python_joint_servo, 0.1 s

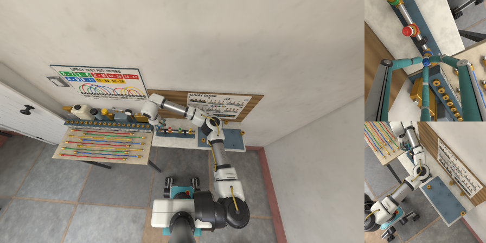R joints 93 -2 -81 71 -102 97 135, 547 184 104, 13 -1 -99, -45 89 -6, 18, tips 0 -14 200, 14 8 199, -14 8 199. Torso joints 282. Base. Camera 125 -1 981, 47 1 -88, 1 -100 0
arm.servo_j([1.631, -0.028, -1.407, 1.247, -1.784, 1.686, 2.352])
arm.gripper.move(0.018)
arm.move_thumb(0.000, -0.014, 0.200)
arm.move_index(0.014, 0.008, 0.199)
arm.move_middle(-0.014, 0.008, 0.199)
torso.move(0.282)
base.move(0.000, 0.000, 0.000)

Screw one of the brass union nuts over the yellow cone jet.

arm.gripper.move(0.022)
arm.move_thumb(0.000, -0.017, 0.200)
arm.move_index(0.015, 0.008, 0.199)
arm.move_middle(-0.015, 0.009, 0.199)
